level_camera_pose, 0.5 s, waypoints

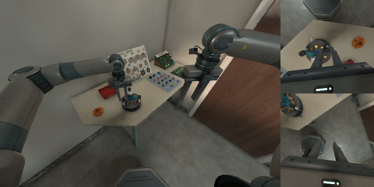R 236 341 318, 0 100 0, 100 0 6, 50. L -117 474 430, 0 100 0, -97 0 -24, 32. Base. Camera 1349, 0 70 71, 100 0 0
R559585329500600500600500506050 L471619358500600500403500476032 B500500500

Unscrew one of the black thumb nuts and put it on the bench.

L471619358500600500436500577032
